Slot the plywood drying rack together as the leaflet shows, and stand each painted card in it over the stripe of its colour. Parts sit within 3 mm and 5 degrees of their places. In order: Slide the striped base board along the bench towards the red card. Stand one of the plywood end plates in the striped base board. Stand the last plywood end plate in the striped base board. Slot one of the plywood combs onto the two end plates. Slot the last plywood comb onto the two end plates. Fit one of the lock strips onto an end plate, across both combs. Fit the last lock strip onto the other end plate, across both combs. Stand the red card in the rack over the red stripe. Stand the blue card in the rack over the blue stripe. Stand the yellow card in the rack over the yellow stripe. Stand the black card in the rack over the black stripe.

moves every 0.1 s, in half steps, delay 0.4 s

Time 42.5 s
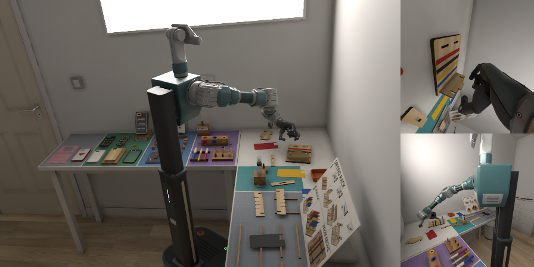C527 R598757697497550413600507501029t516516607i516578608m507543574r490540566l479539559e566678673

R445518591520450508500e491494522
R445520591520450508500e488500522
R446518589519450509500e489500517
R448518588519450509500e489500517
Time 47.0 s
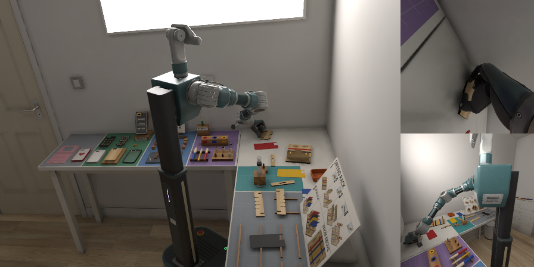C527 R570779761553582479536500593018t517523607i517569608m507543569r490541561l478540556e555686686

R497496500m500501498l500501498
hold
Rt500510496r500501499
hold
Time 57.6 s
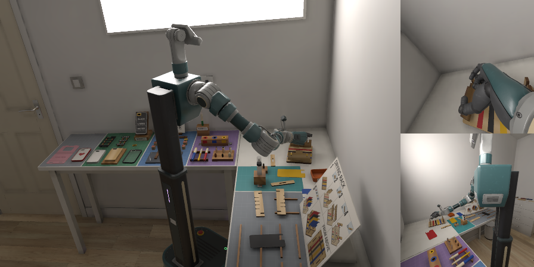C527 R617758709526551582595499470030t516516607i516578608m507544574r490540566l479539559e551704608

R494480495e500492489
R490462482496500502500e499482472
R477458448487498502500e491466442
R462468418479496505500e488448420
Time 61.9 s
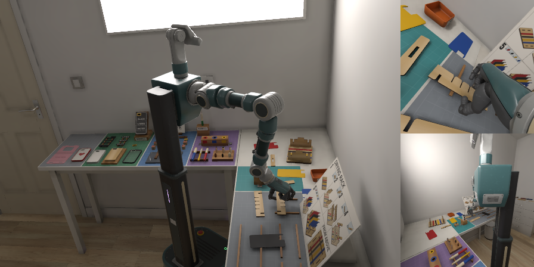C527 R565775588498600499599502485030t516516607i516578608m507544574r490540566l479539559e551645579

hold
hold
hold
hold
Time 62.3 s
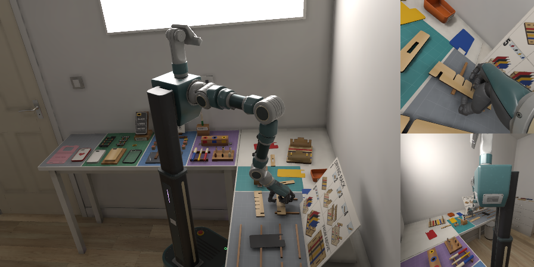C527 R565778587498600498599501485030t516516607i516578608m507544574r490540566l479539559e552649580

R500500503
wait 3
R499498499t501505499i501495500
hold
Ri501495500
Rt500503500i500495500
Rt500503500i500495500
Ri500495500
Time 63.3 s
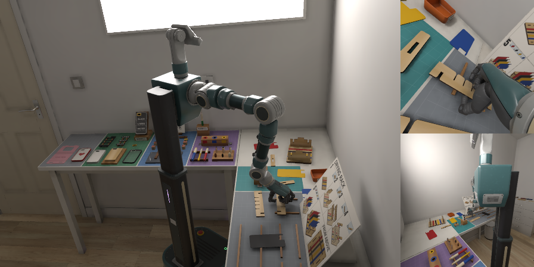C527 R565778587498600498599501485027t516518607i516576608m507544574r490540566l479539559e552650580

Rt500499500i500498499
Rt500505498i501494497m500500498r500500498l500501498
R499502501t501510497i502490495m500500497r500500497l500500497
Rt501511497i502490496m500500497
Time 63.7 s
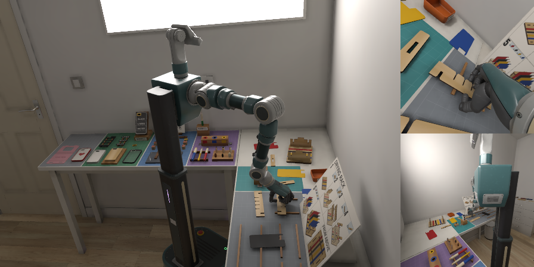C527 R565778587498600498599501485021t516521606i517570608m507544574r490540566l479539559e552649580

R499500501t501513497i502487496m500500497r500500497l501500498
Rm500500497r500500497l501501498
R499498501i502487495m500500497l501501498
Rt501513496m500500497r500500497l500500498
Rm500500497l500500498
R499498501
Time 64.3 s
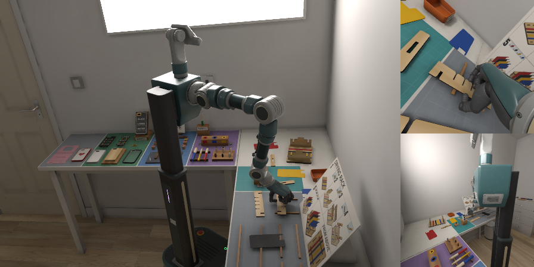C527 R565778587498600498599501485020t517522606i517570607m507544570r490540563l479539556e552649580

Rm500500497r500501498l500501498
R499496501
R499496501
R499496501m500501499r499501499l500501499
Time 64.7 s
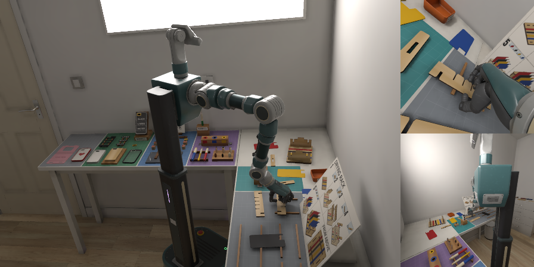C527 R565777587498600498599501485020t517522607i517570608m507544566r490540559l479540554e552649580

hold
hold
Rt501513495r500501499
hold
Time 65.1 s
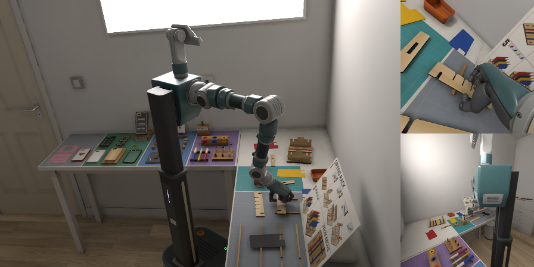C527 R565777587498600498599501485020t517522607i517570608m507544564r490541558l479541552e552649580

hold
hold
R499498501
hold
hold
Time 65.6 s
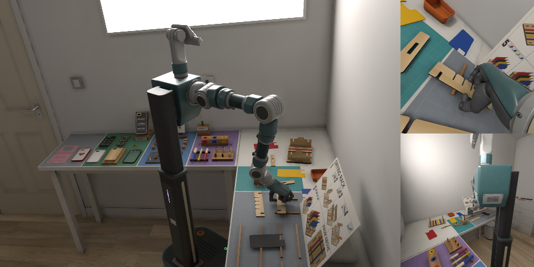C527 R565777587498600498599501485020t517522607i517570608m507545563r490542556l478542551e552649580

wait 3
Re494498492
hold
hold
Re493500490
hold
R499498501500500500500e490502490
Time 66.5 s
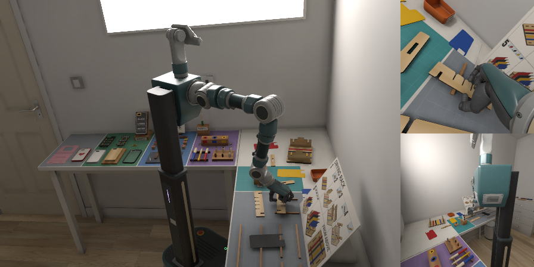C527 R565777587498600498599502485020t517522607i517570608m507545563r490542556l478542551e551648579

Re491502492
R500492503
R500474508500496500500e480478484
R505458521500484500500
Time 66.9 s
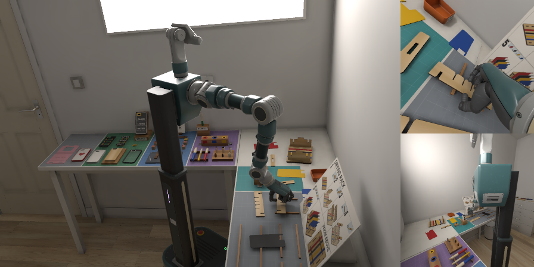C527 R565777588499600498599501485020t517522607i517570608m507545563r490542556l478542551e550649578

R514446549500462500500
R522444573500442500500
R527444585501434501500
R527446588501432501500
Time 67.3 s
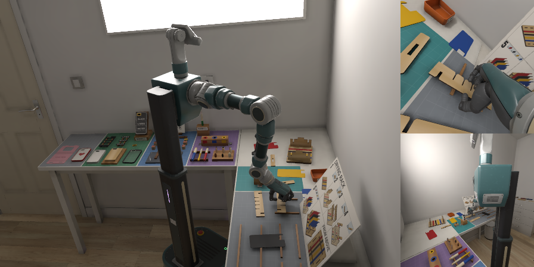C527 R565775588498600498599502486020t517522607i517570608m507545563r490542556l478542551e547647575

R527450588501432501500
R525454587500432500500
R525462587501432501500
R525470587501432501500
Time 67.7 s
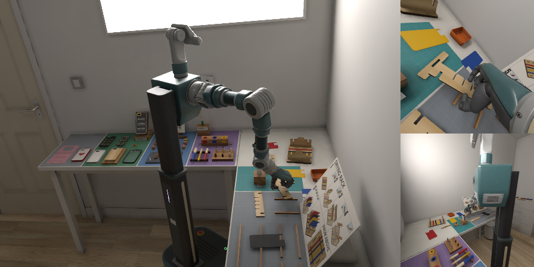C527 R569764600498600497598502520020t517522607i517570608m507545563r490542556l478542551e541637572

R528478587501432501500
R527484588501432501500
R527492588503432500500
R526496590503434500500
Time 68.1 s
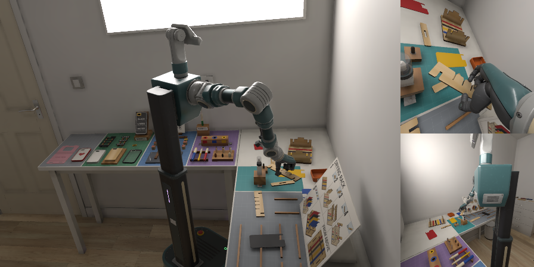C527 R575755618498600497577503564020t517522607i517570608m507545563r490542556l478542551e539632572

R524496591501434501500
R523498590500432500500
R524500588501432501500
R525502587501432501500
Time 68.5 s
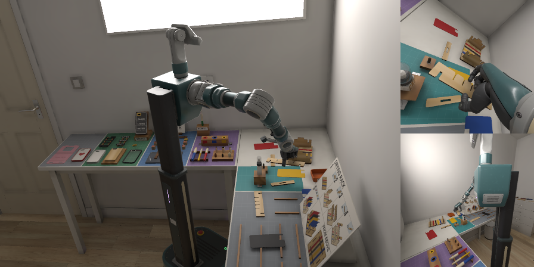C527 R581753635498600497538503592020t517522607i517570608m507545563r490542556l478542551e541641571

R524504586501434501500
R523506584500434500500
R523508584500434500500e561544607
R523512584500432500500
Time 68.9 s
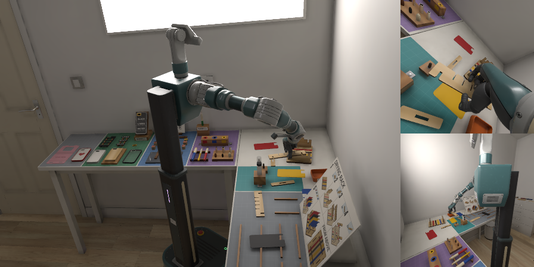C527 R587753653499600497491503600020t517522607i517570608m507545563r490542556l478542551e553653580

R524512586500432500500
R523516584500432500500
R524516583500432500500
R521520574500440500500
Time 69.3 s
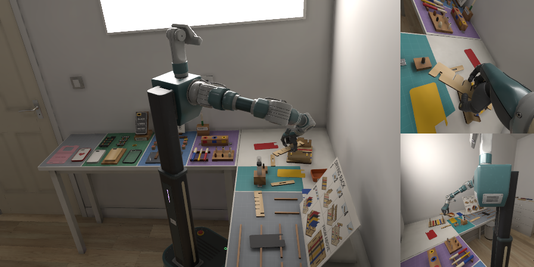C527 R593755670499600497446502584020t517522607i517570608m507545563r490542556l478542551e566663599

R513526553500458500500
R507528528500476500500
R502518507
Rt499513494i502487495r500501499
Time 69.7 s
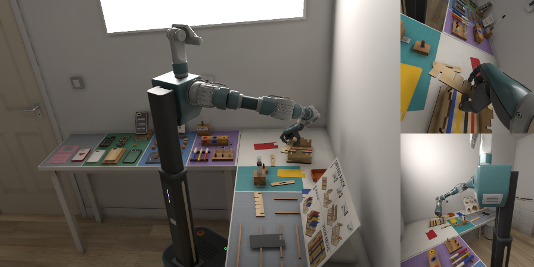C527 R599758687499600498413501549020t517522607i517570608m507545563r490542556l478542551e574671627

R497498497500500497500
hold
hold
R497498500
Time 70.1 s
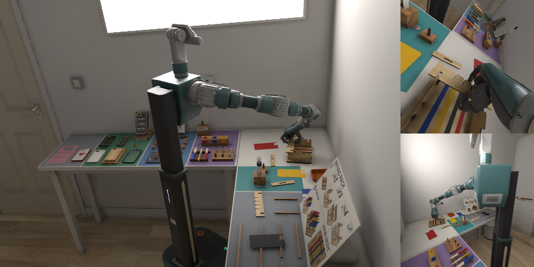C527 R601763695499600498405500530020t517522607i517570608m507545563r490542556l478542551e573677645

R497498500500500500500
hold
hold
hold
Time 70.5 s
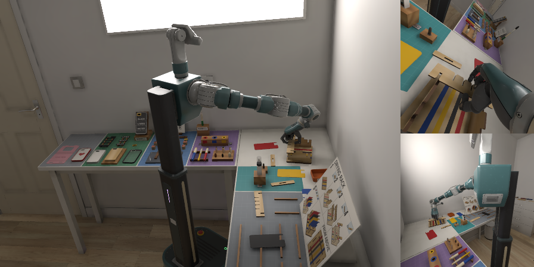C527 R601763695500600498404501530020t516522607i517570609m507545563r490543556l478542551e573677644

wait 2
R493496499
Rt501512496
hold
R499498499
hold
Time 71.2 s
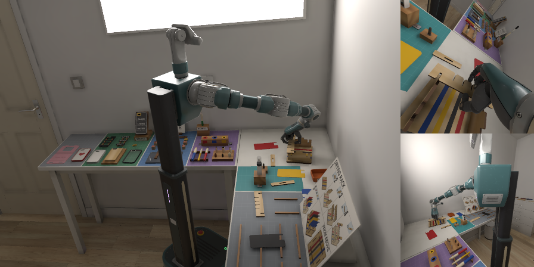C527 R601763695500600498404500530020t516522606i517570609m507545563r490543556l478542551e573677645

R497502500499502501500
R497510500493504507500
R496514499492504509500
R494512500493502504500
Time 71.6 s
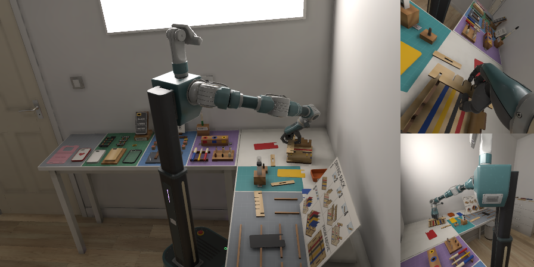C527 R601763695500600498404500530020t516522607i517570609m507545563r490543556l478542551e573677644

R496506499
hold
R496500499
hold
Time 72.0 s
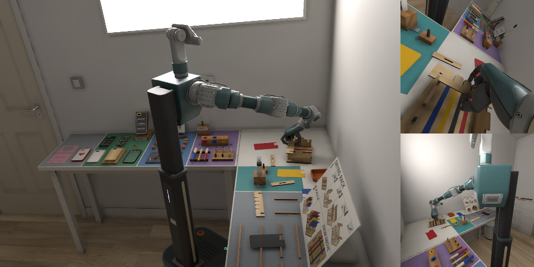C527 R601765695495600494405497532020t516522607i517570609m507545563r490543556l478542551e572679649

hold
Rt501507498i501491497
Rt500501500i500498500
Rt500499500i500501500
